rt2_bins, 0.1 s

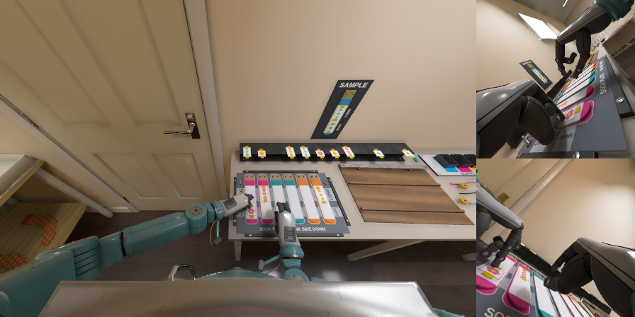R 340 -143 67, 77 0 -64, 64 -11 76, 9, tips 15 30 125, 15 63 126, 6 44 74. L 375 -47 22, 29 -51 -81, -40 70 -59, 0, tips 21 -44 80, 19 -40 121, 6 -44 75. Base. Head 0 50. Camera 111 0 627, 64 0 -77, 0 -100 0

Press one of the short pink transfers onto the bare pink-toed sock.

0 141 114 128 128 128 128 230 128 128 128 128 128 128 128 128 128 128 129 127 128 128 128 255 128 128 128 128 126 129 128 128 128 128 128 128 128 128
